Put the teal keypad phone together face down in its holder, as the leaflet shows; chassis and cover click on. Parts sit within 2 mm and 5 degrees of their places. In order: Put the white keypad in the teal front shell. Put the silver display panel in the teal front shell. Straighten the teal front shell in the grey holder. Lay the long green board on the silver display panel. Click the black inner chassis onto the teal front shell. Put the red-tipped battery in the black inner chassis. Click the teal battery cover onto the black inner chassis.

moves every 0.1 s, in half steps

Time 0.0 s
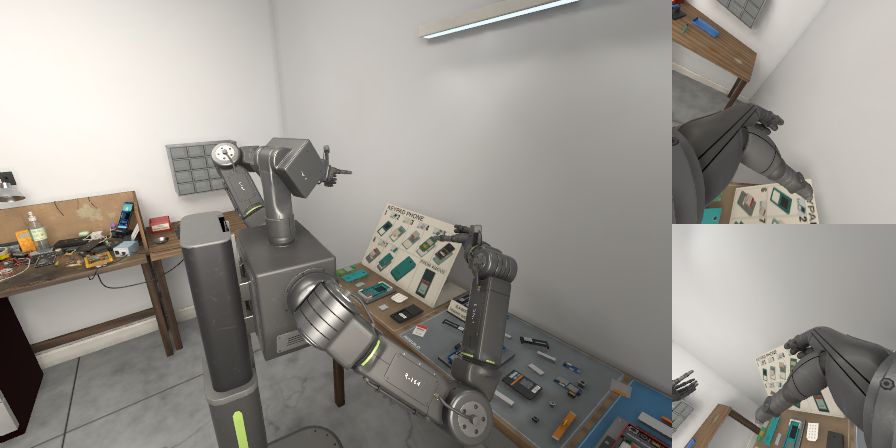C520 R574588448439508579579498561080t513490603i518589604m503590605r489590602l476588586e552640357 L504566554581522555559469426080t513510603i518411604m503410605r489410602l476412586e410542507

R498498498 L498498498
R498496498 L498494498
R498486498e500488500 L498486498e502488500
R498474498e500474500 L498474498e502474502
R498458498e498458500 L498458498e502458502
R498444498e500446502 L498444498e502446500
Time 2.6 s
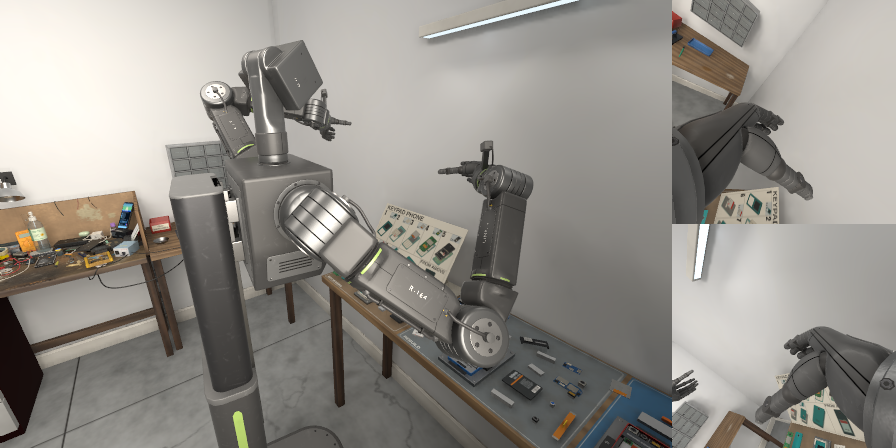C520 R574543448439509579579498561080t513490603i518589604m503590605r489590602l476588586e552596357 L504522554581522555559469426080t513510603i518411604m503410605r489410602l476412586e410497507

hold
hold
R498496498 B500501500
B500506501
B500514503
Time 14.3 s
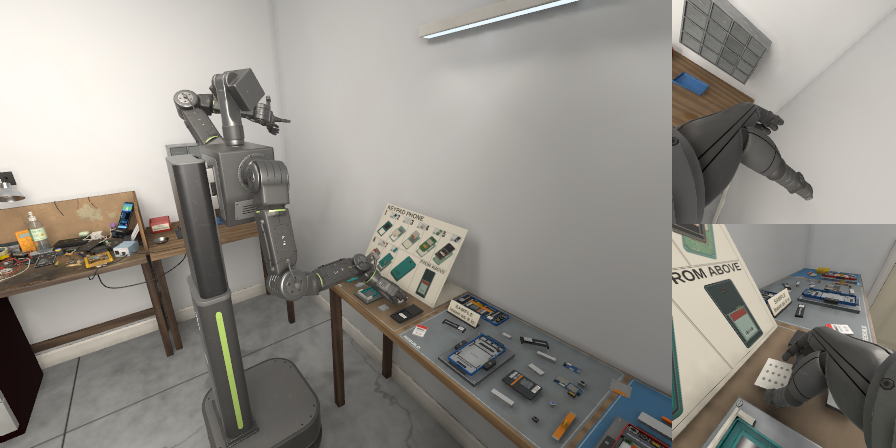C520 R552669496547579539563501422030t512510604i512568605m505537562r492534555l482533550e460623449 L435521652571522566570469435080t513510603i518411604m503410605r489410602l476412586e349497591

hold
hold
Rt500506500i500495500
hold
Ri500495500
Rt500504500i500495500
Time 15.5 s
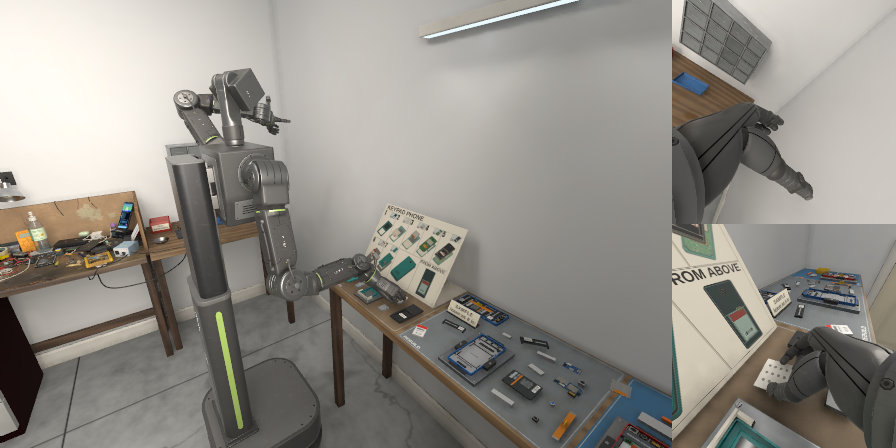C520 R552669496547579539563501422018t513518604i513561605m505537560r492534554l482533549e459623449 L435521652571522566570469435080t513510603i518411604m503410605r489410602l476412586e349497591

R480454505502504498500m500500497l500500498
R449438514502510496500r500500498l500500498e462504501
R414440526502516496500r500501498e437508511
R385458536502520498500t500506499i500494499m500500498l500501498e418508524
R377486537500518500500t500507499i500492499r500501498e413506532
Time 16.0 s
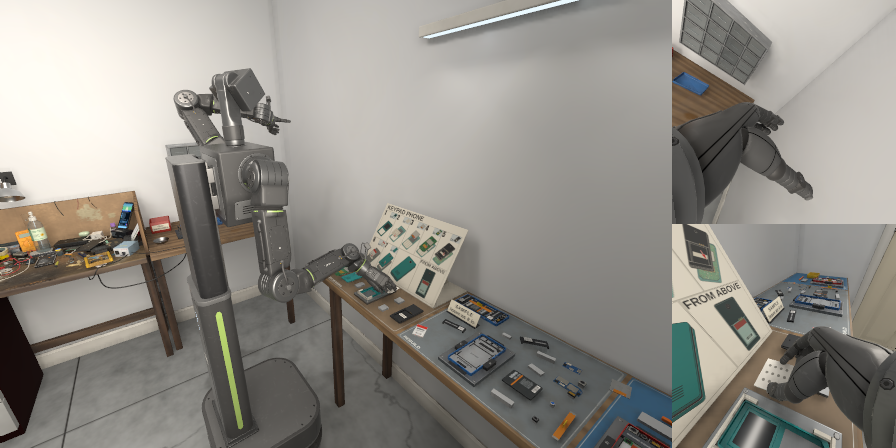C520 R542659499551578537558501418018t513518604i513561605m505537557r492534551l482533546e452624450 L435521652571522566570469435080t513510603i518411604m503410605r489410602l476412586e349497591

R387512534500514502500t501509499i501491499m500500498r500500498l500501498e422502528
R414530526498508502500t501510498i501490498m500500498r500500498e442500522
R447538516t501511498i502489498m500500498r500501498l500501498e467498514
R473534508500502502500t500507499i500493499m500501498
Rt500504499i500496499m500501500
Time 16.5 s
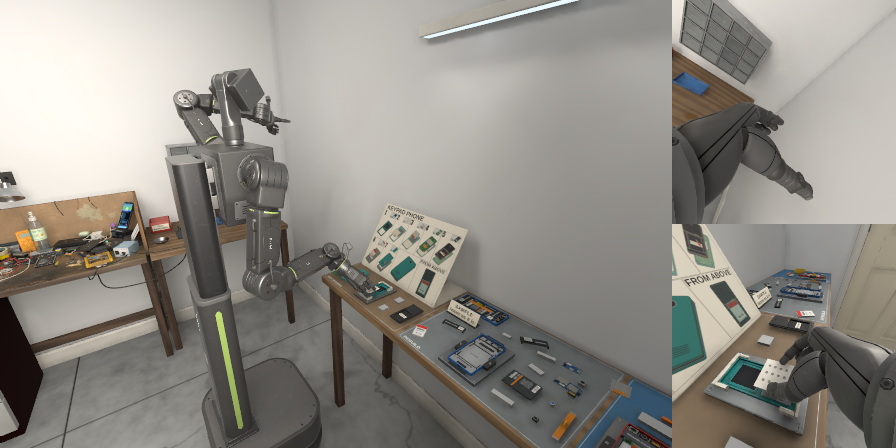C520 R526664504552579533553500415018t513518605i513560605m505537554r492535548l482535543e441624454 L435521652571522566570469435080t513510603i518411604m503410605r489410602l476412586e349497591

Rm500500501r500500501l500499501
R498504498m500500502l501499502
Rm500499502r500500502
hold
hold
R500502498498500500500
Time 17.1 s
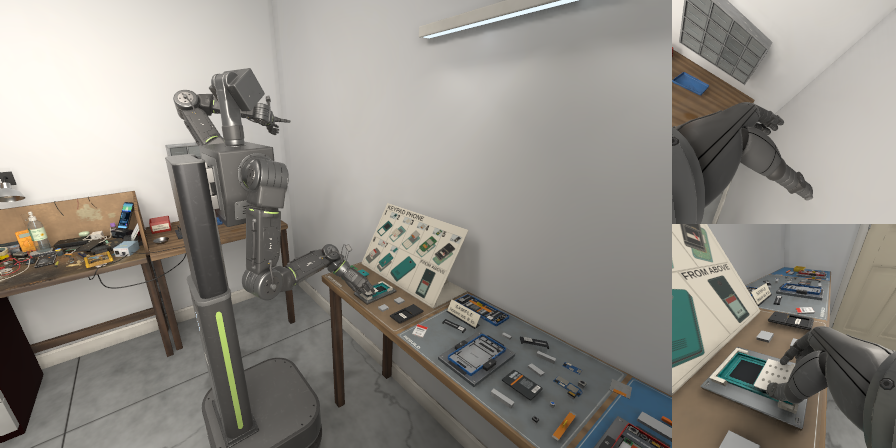C520 R526665505552579533553501415018t513518604i513560605m505537556r492535550l482534545e441624454 L435521652571522566570469435080t513510603i518411604m503410605r489410602l476412586e349497591

R500506498496502502500
R500508498
R500510498
hold
hold
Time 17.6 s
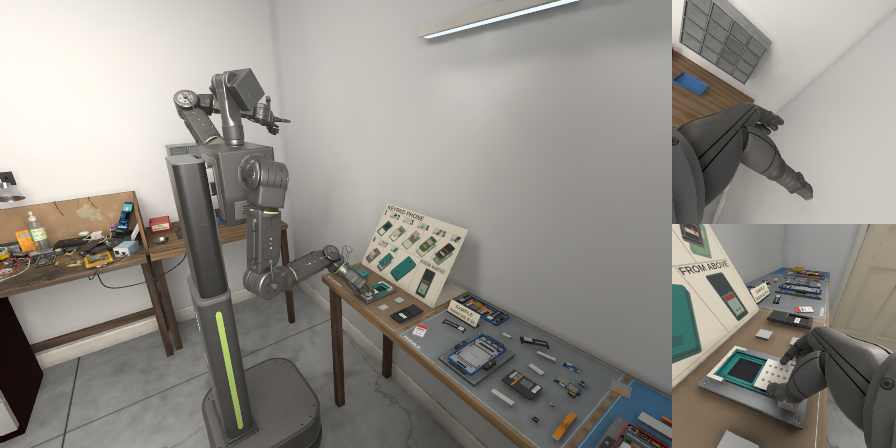C520 R526667504552580531552500414018t513518604i513560605m505536556r492535550l482534545e441624455 L435521652571522566570469435080t513510603i518411604m503410605r489410602l476412586e349497591

R500502498
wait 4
R498500500
R498500500502498500500
hold
hold
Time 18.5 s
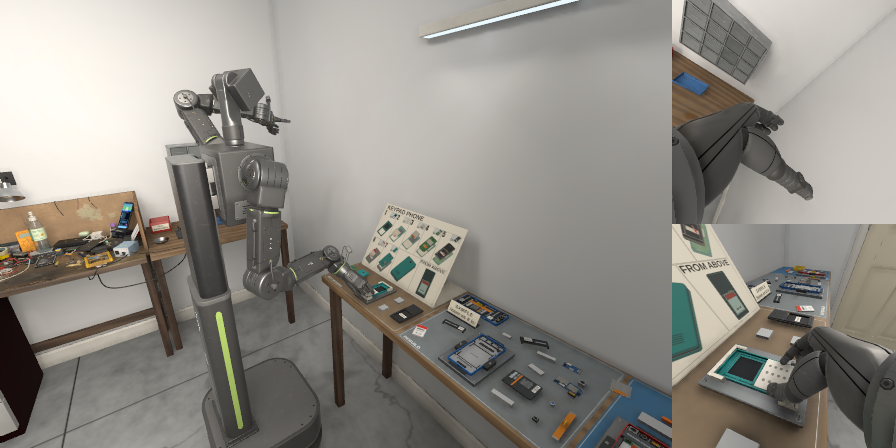C520 R526667505551580532552500415018t513518604i513560605m505536556r492535550l482534545e441624455 L435521652571522566570469435080t513510603i518411604m503410605r489410602l476412586e349497591

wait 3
R500500498500502498500
hold
hold
R500498498500500500500
hold
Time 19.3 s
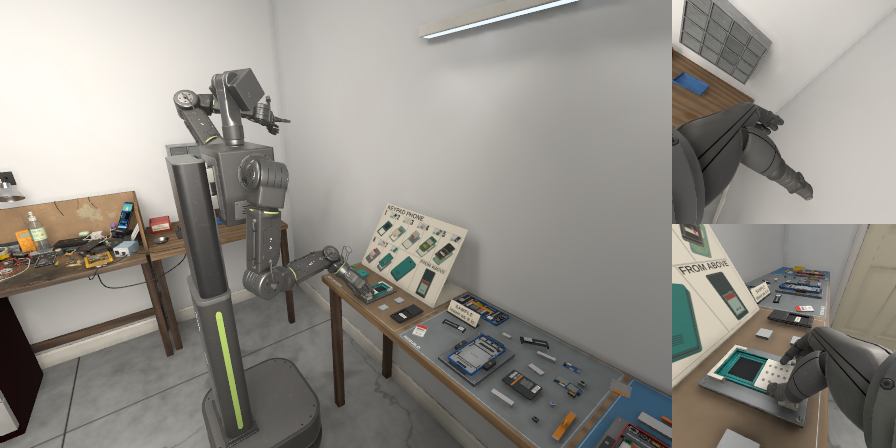C520 R526667505552579532552500415018t513518604i513560605m505536556r492535550l482534545e441624455 L435521652571522566570469435080t513510603i518411604m503410605r489410602l476412586e349497591

hold
Rt500505499
Rt500502500i500498500m500500502r500499501l500499501
Rt500497500i500504500m500500504r500500502l500499503
Rt500493500i500507500m500500505r500498503
Rt500492500i500508500m500500505r500498503l500500503
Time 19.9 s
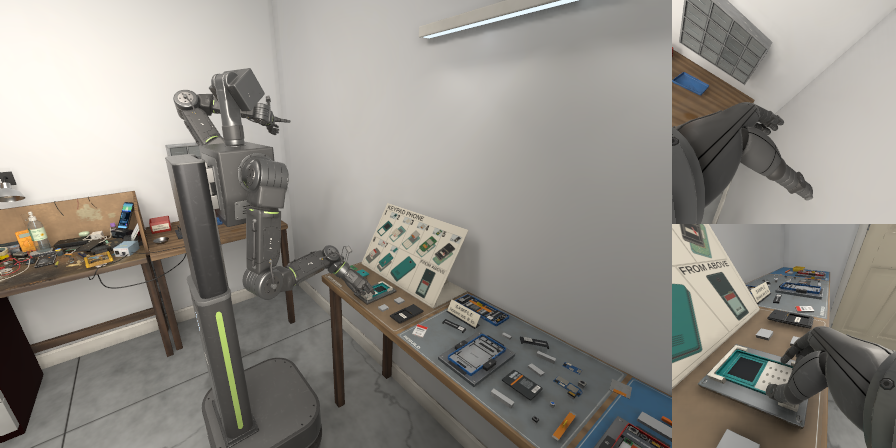C520 R526667505552580532552500415024t513514605i513565605m505536560r492534552l482533548e441624455 L435521652571522566570469435080t513510603i518411604m503410605r489410602l476412586e349497591

Rr500499503
hold
R500500498t500499500l500500501
Rr500500501
R500494498
R498488496
R491478491
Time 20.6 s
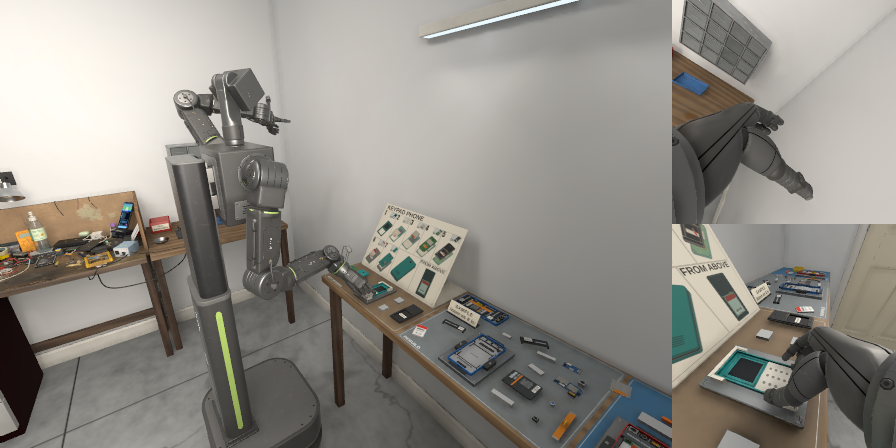C520 R526666505552580532552500415030t513510604i512568605m505536563r492533555l482533550e441624455 L435521652571522566570469435080t513510603i518411604m503410605r489410602l476412586e349497591

R481470487
R468468478
R460470473
R466480477
hold
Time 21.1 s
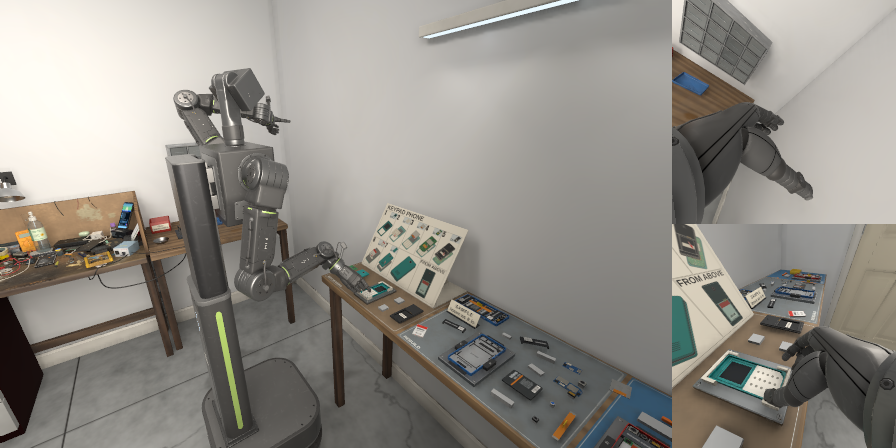C520 R520661501552580532552500415030t513510604i512568605m505536563r492533555l482533550e435623451 L435521652571522566570469435080t513510603i518411604m503410605r489410602l476412586e349497591

hold
hold
hold
hold
R506488494t500503500i500497500e511502493
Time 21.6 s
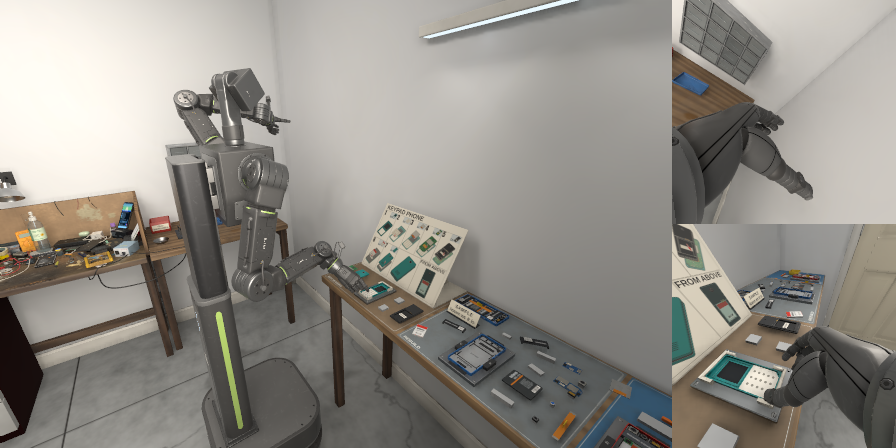C520 R519660501552580532552500415030t513510604i512568605m505536563r492533555l482533550e434622450 L435521652571522566570469435080t513510603i518411604m503410605r489410602l476412586e349497591

R517478489500498500500t500504500m500500499
R543472481500494500500t501508499i501492499m500500498r500501498l500500499
R572472469500490500500t500501500i500499500m500501500r500501500l500499500
R599476459500484500500t500505500i500495500m500500499
R616480452500480498500t500498501i500502501m500500501e566498471
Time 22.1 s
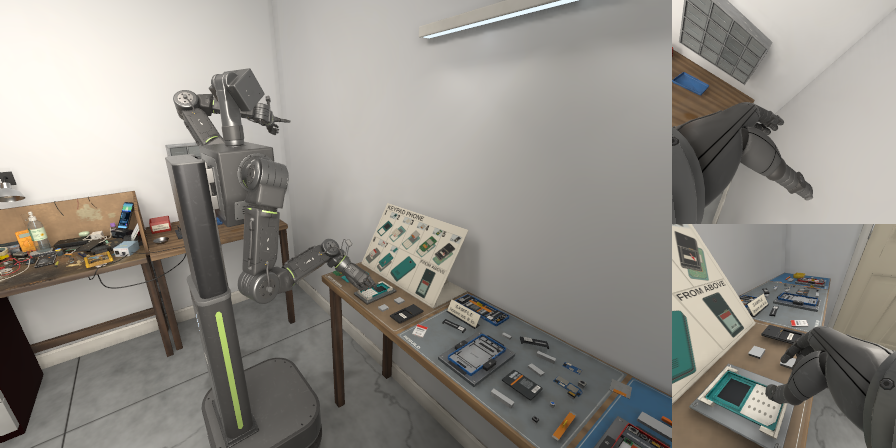C520 R528656497550580534556500417023t513515604i513564605m505537562r492534555l482533550e441623447 L435521652572522566570469435080t513510603i518411604m503410605r489410602l476412586e349497591

R624484449500476498500t500499500e573494467
R626486447502476498500e581488462
R624486447502478498500e589482458
R622488447502482498500e591478461
R612490452e584480472
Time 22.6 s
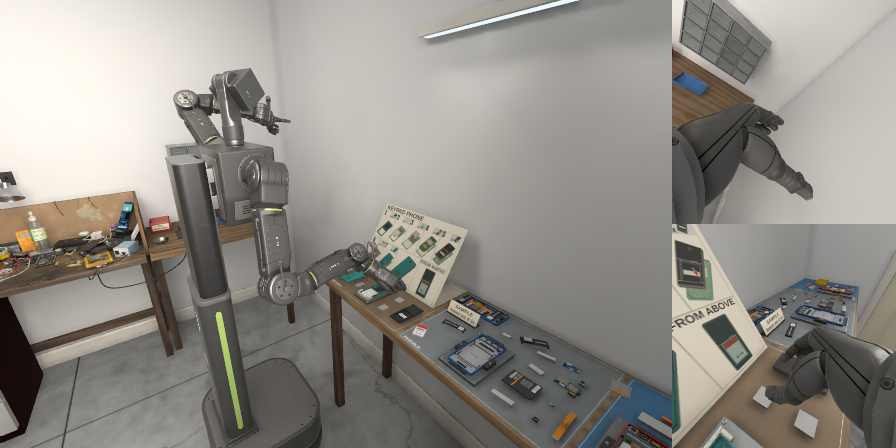C520 R552654487545579541568500426024t513514604i513565606m505536562r492534555l482532550e457621439 L435521652572522566570469435080t513510603i518411604m503410605r489410602l476412586e349497591

R597492459
R575494467
R554494476
R531496484
hold
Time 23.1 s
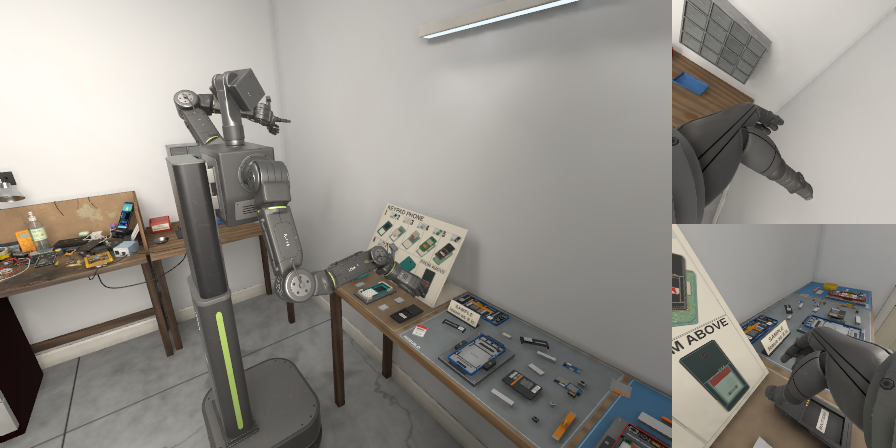C520 R566653481544579543569500428024t513514604i513565606m505536562r492534555l482532550e467618437 L435521652571522566570469435080t513510603i518411604m503410605r489410602l476412586e349497591

hold
R500498498
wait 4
R498500500
hold
hold
B500498500
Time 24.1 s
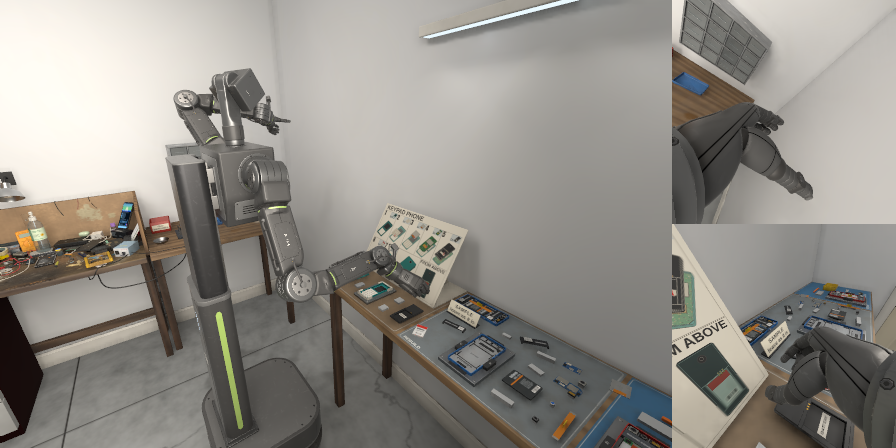C520 R567653481545579543569500428024t513514604i513565606m505536562r492534555l482532550e468618437 L435521652571522566570469435080t513510603i518411604m503410605r489410602l476412586e349497591

B501493500
B501485500
B502476500
R502502494 B502467499
B503460499
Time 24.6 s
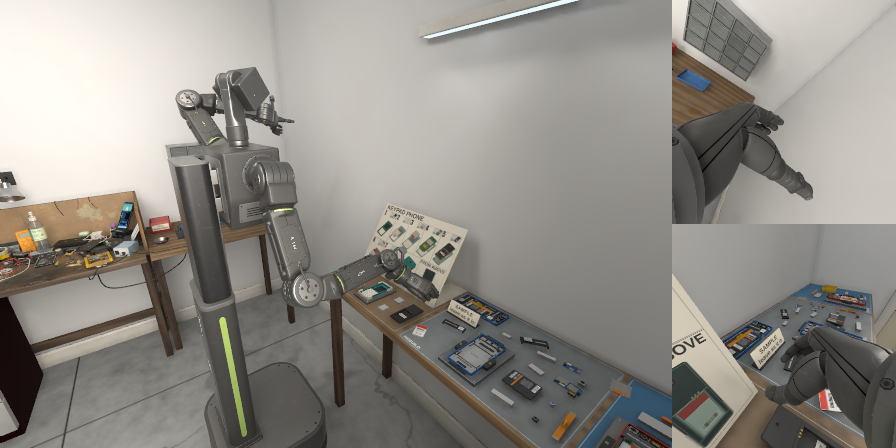C520 R574653472545579542569500428024t513514604i513565606m505536562r492534555l482532550e474618430 L442521643572522566569469435080t513510603i518411604m503410605r489410602l476412586e356497584

B504454499
B504448499
B504442499
B505438499
B505435499
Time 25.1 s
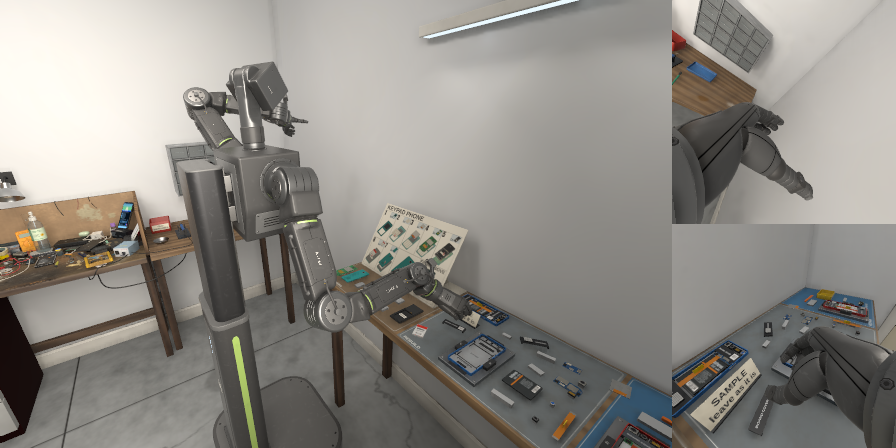C520 R592652447545579542569500428024t513514604i513565606m505536562r492534555l482532550e491618407 L461521619572522566569469435080t513510603i518411604m503410605r489410602l476412586e373497561

B505433499
B505431499
B505431499
B505431499
B505433499
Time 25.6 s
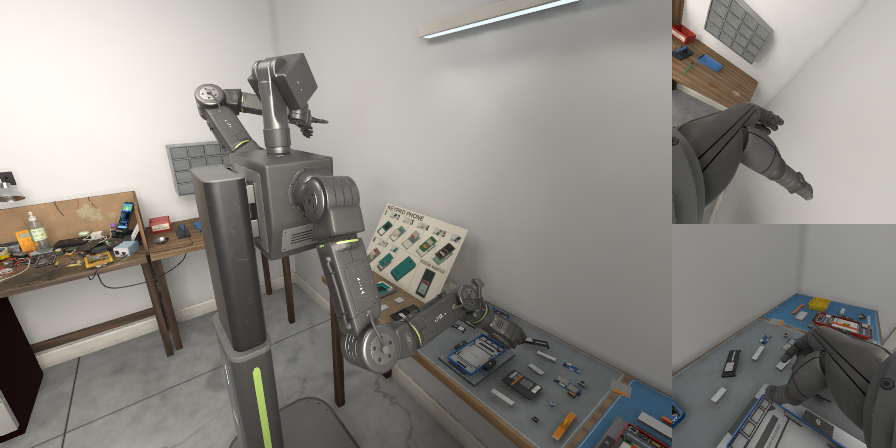C520 R614653417545579542569500427024t513514604i513565606m505536562r492534555l482532550e512618377 L484521589572522566569469435080t513510603i518411604m503410605r489410602l476412586e395497532

B505436499
B505440499
B504444499
B504450499
B503456499
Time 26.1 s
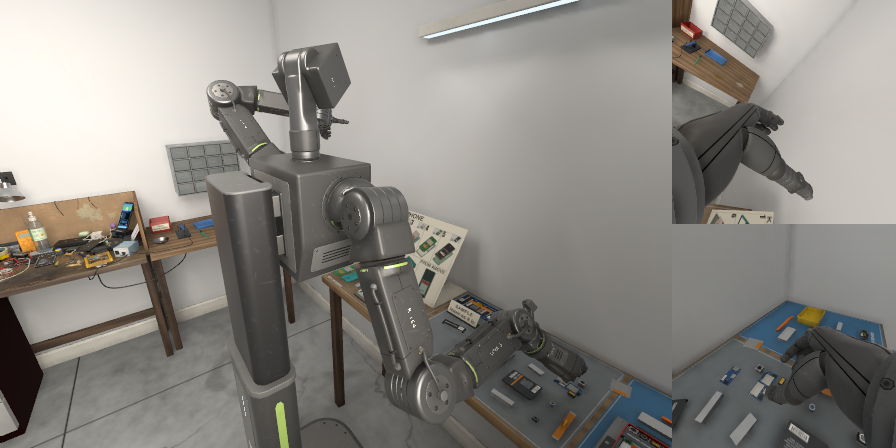C520 R632653392545579542568500427024t513514604i513565606m505536562r492534555l482532550e531618352 L503521564572522566569470434080t513510603i518411604m503410605r489410602l476412586e414497507

B503463500
B502471500
B502479500
B501487499
hold
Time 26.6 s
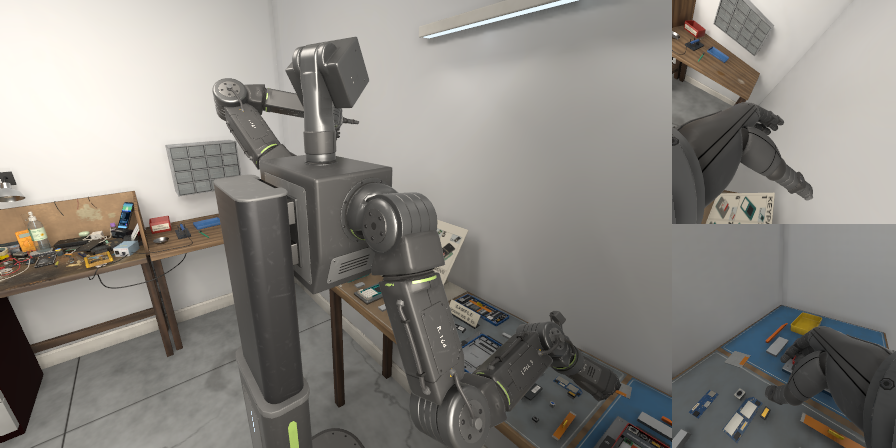C520 R640653382545579542568500427024t513514604i513565606m505536562r492534555l482532550e539618340 L510521554572522565569470434080t513510603i518411604m503410605r489410602l476412586e423497496

hold
hold
hold
hold
hold
